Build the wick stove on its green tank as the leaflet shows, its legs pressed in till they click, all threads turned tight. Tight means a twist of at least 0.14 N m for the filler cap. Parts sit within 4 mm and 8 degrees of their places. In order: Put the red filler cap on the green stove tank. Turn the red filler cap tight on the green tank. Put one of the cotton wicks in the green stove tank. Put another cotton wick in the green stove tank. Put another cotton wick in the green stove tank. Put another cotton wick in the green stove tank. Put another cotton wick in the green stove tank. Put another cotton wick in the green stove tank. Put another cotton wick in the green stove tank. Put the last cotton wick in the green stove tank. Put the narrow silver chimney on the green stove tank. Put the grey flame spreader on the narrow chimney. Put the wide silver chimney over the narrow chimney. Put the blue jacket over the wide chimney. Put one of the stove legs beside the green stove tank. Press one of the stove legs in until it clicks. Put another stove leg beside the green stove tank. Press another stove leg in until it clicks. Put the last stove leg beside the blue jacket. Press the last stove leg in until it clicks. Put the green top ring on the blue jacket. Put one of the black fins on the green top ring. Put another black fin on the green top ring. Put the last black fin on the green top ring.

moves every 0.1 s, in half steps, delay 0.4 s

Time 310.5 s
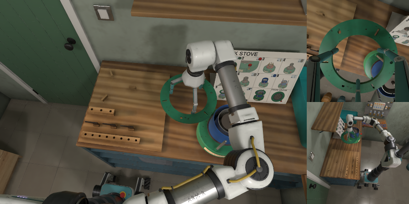C564 R537695351499600501594501465144t500422701i568540701m433539702e557638263

R634502433499508498500
R621504441499506498500
R599504451499506498500i543523480
R569506464
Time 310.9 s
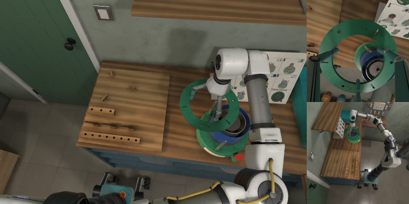C564 R558693340499600500592501461144t500422701i568540701m433539702e560638251

R538510478
R515512489m456524480
R502512495
hold
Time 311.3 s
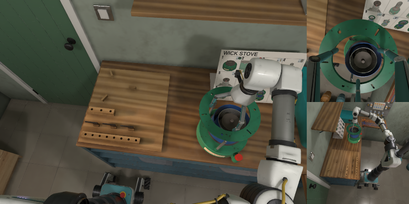C564 R577695332499600500591501458144t500422701i568540701m433539702e561638244

R497502497
hold
hold
hold
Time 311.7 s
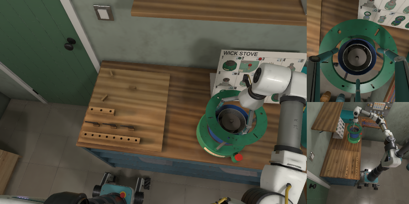C564 R580697330500600500590500457144t500421701i568540701m433539702e562638243

hold
R494502496
R490510493
R490516492i544523480
R492518493
R495516494
